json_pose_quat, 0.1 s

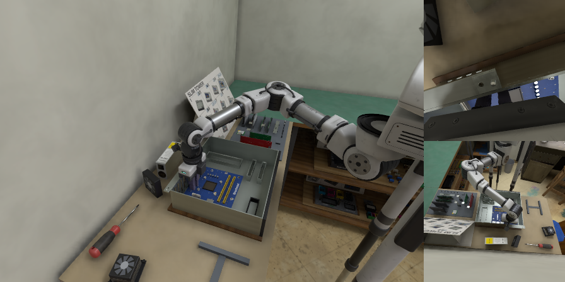R 687 270 16, 0 0 -100, 27 -96 0, 13. Base. Camera 228 667 623, 56 -61 -56, -73 -68 0
{"arm": {"position": [0.687, 0.270, 0.016], "rotation": [0.001, 0.990, 0.139, 0.000], "gripper": 0.013}, "base": [0.000, 0.000, 0.000]}

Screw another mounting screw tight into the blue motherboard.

{"arm": {"rotation": [0.001, 0.962, 0.274, 0.001]}}
